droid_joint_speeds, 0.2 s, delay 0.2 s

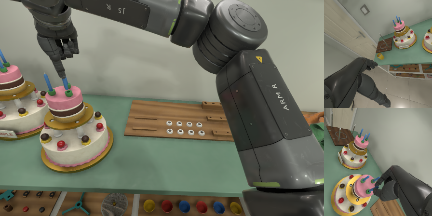R joints 131 21 -95 79 -94 84 -119, 587 -65 293, 0 0 -100, 100 -6 0, 0, tips 15 38 124, 16 56 126, 7 45 65, -10 42 57, -22 41 52. L joints 149 65 -98 94 96 -94 28, 462 373 356, 0 0 -100, -100 0 0, 96, tips 15 12 123, 21 -106 124, 4 -106 125, -13 -107 122, -28 -104 102. Torso joints 197. Base. Head -35 30. Camera 140 -50 476, 63 -50 -59, -57 -82 8

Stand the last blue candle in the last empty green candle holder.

[0.00, 0.03, 0.00, 0.04, 0.00, 0.00, 0.01, 1.00, 0.000, 0.000, 0.000, 0.000, 0.000, 0.000, 0.000, 0.000, 0.000, 0.000, 0.000, 0.000, 0.000, 0.000, 0.000, 0.00, 0.00, 0.00, 0.00, 0.00, 0.00, 0.00, 0.00, 0.000, 0.000, 0.000, 0.000, 0.000, 0.000, 0.000, 0.000, 0.000, 0.000, 0.000, 0.000, 0.000, 0.000, 0.000, 0.000, 0.000, 0.000, 0.00, 0.00, 0.00]
